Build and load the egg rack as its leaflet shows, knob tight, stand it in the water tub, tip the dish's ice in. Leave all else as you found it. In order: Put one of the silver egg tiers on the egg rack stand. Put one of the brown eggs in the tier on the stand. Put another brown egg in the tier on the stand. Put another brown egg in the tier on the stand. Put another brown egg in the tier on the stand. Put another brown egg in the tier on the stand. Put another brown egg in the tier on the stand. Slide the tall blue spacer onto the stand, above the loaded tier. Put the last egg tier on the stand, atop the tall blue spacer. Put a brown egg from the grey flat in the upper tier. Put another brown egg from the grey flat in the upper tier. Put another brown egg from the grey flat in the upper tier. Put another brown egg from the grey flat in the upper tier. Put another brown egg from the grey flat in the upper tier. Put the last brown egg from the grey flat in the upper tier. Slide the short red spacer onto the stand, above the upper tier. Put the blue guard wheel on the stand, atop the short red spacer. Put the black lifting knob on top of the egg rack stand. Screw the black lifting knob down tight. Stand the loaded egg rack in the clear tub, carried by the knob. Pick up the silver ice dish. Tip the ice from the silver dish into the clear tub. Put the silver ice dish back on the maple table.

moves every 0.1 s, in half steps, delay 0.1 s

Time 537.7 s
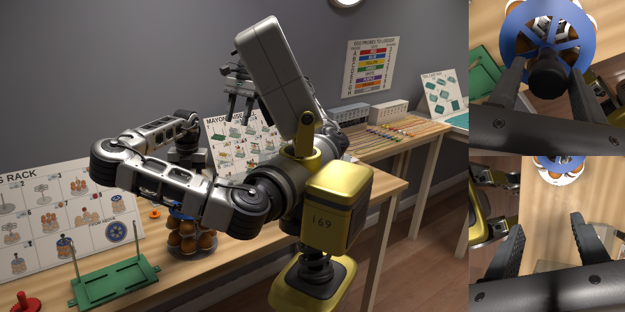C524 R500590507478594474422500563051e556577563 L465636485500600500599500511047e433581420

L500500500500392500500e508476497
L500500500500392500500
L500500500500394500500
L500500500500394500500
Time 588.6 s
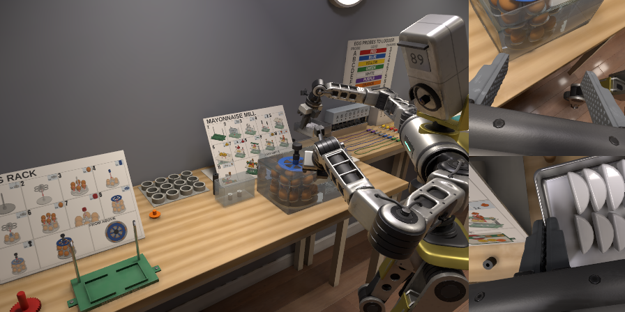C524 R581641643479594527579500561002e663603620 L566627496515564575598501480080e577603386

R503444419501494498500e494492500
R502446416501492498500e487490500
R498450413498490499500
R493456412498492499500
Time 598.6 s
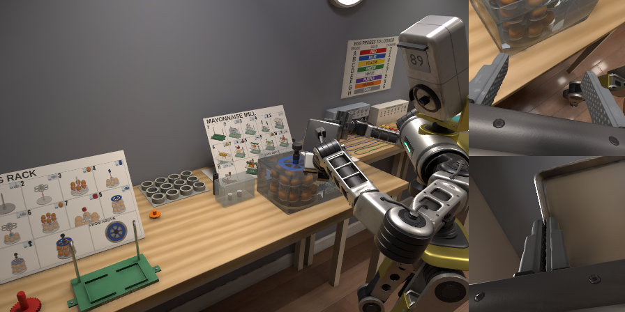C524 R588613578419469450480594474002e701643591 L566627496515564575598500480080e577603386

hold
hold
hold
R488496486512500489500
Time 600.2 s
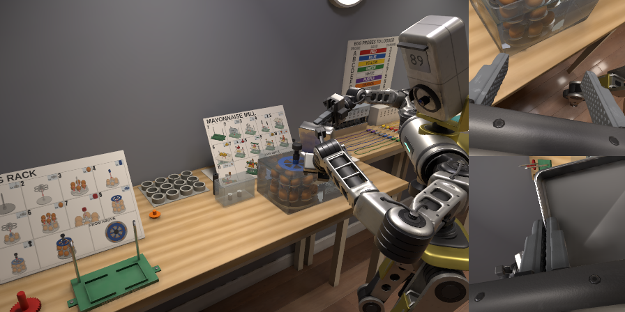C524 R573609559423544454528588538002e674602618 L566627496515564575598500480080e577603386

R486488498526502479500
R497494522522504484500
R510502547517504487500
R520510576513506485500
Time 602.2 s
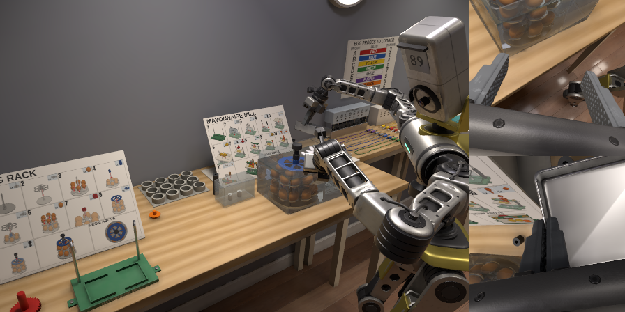C524 R581643648464593511578523558002e667605619 L566627496515564575598500480080e577604386

R491572587515508486500e450508505
R491572587517508487500
R490572585517508487500
R492572571513506487500
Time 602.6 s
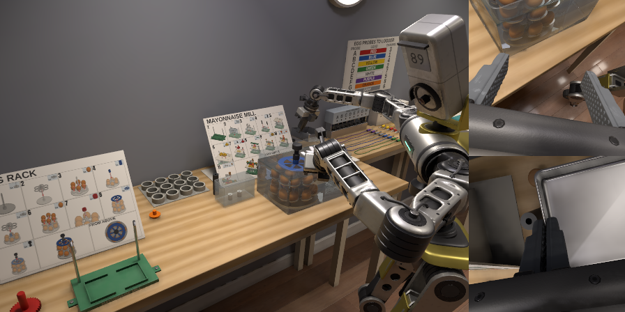C524 R580659667475594523583509555002e655608620 L566627496515564575598500480080e577603386

R494570553509504490500e445518495
R495566528508504494500
R495556509504502499500
R498544499
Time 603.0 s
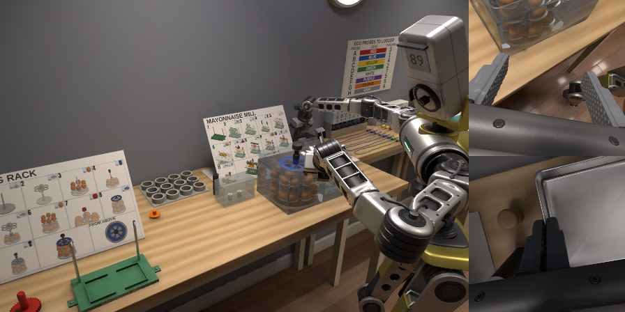C524 R579674677482594529585500553002e646612619 L566627496515564575598500480080e577603386

R498526499
R498512499
hold
hold
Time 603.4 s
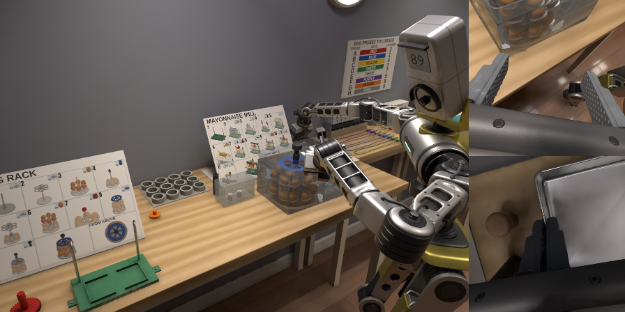C524 R579678677481594529585501553002e646613618 L566627496515564575598501480080e577603386

R498510499501500498521
hold
hold
R498498499
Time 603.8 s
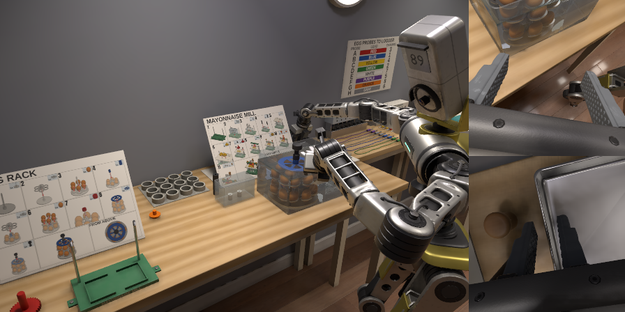C524 R579679677482594529585500553023e645613618 L566627496515564575598500480080e577603386

hold
hold
hold
R500462500
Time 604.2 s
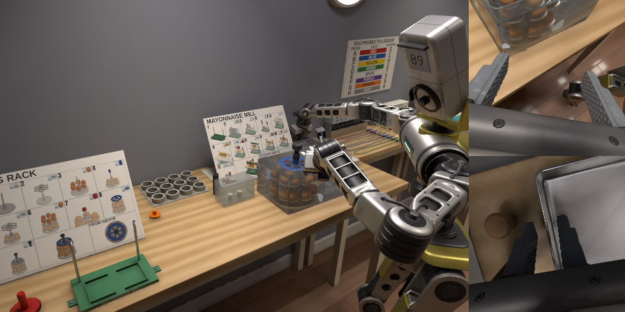C524 R579679677482594529585500553023e645613618 L566627496515564575598500480080e577603386

R503424499
R520406498500504500500
R538408493500508500500
R555418480500510500500
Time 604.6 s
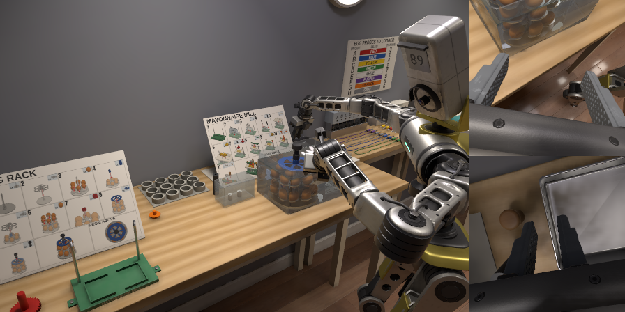C524 R582663677483594530586500551023e652608620 L566627496515564575598500480080e577603386

R566430464500510500540
R574438454500510500540
R577442449498512499540
R578444447498512499517
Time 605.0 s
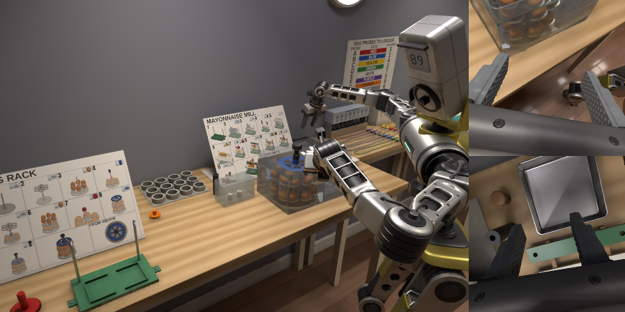C524 R596647668485594532590500544074e671603618 L566627496515564575598500480080e577603386

R575446449498510499500
R563454455498508499500e561496482
R548466467498506499500e540506488
R526482483498504499500e520504492
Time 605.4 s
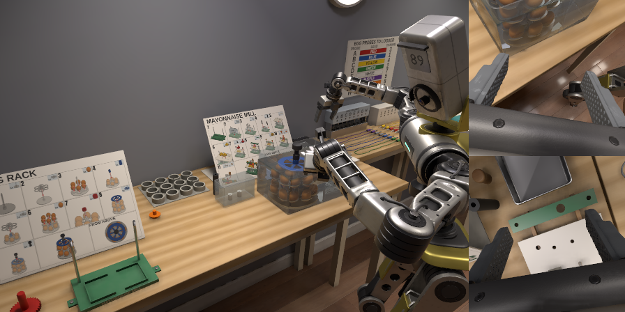C524 R611636658487594533593500538080e685602615 L566627496515564575598500480080e577603386

R508496494
hold
hold
E499501
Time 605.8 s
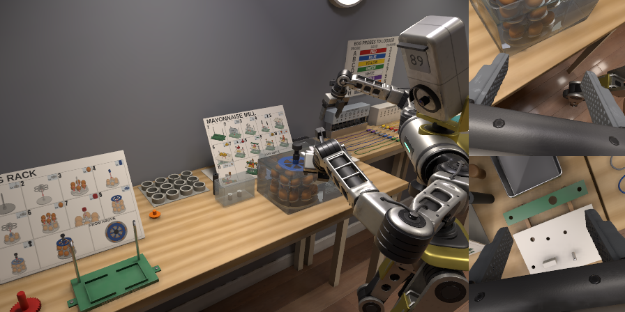C524 R614635657487594532593500536080e685602614 L566627496515564575598500480080e577603386

E484505
E457512
E423521
E391530
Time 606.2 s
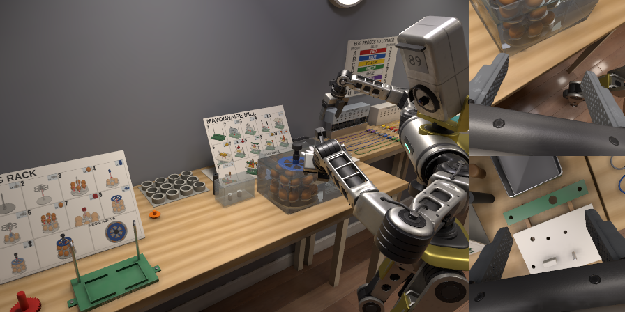C524 R613635657488594532593500537080e685602614 L566627496515564575598500480080e577603386

E369536
E358539
E361538
E376534
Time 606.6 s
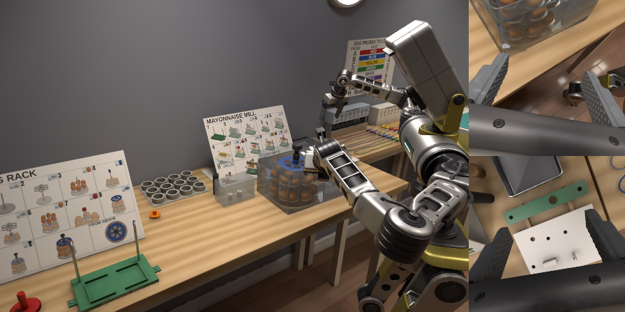C524 R613635657488594532593500537080e685602614 L566627496515564575598500480080e577603386

E403527
E439517
hold
hold
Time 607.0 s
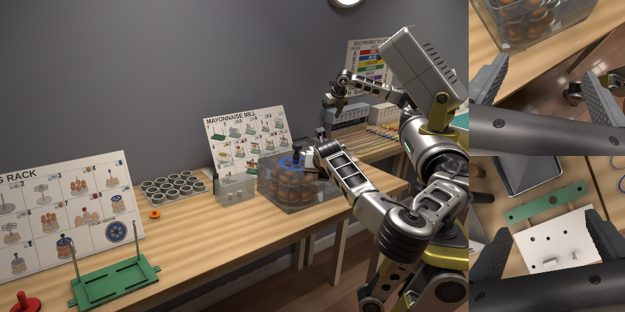C524 R613635657487594532593500537080e685602614 L566627496515564575598500480080e577603386

hold
hold
hold
hold
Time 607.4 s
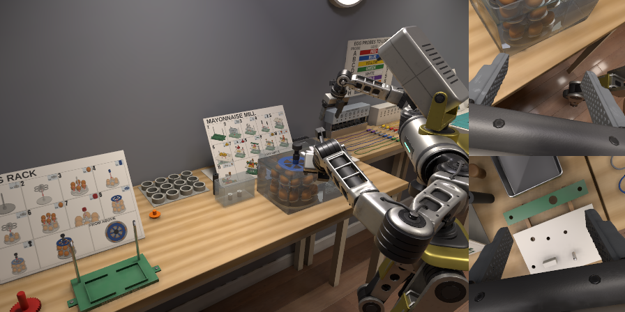C524 R613635657487594532593500537080e685602614 L566627496515564575598500480080e577603386

hold
hold
hold
hold
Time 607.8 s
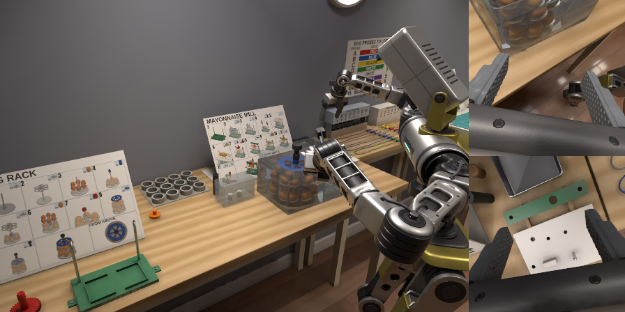C524 R613635657487594532593500537080e685602614 L566627496515564575598500480080e577603386

hold
hold
hold
hold
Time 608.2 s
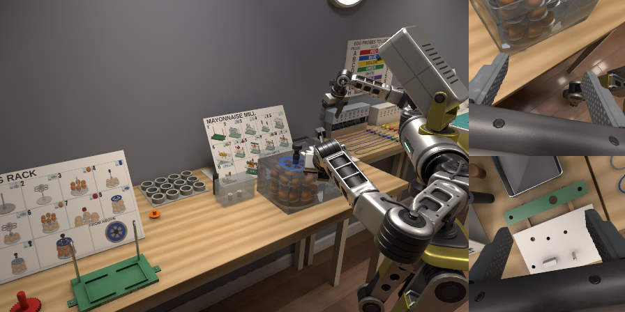C524 R613635657487594532593500537080e685602614 L566627496515564575598500480080e577603386

hold
hold
hold
hold
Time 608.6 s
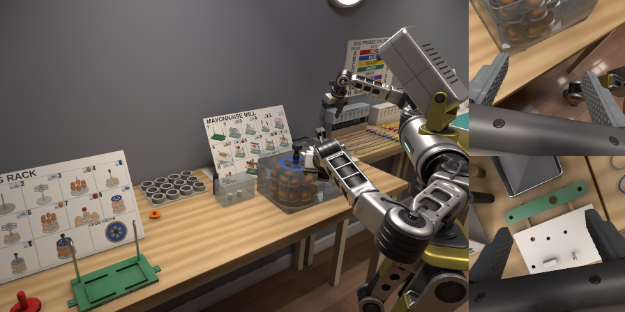C524 R613635657487594532593500537080e685602614 L566627496515564575598500480080e577603386

hold
hold
hold
hold
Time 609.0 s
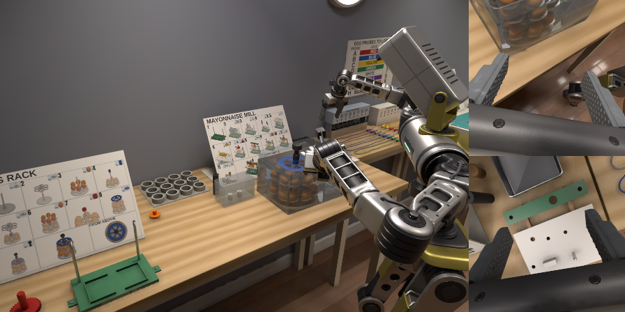C524 R613635657487594532593500537080e685602614 L566627496515564575598500480080e577603386

done
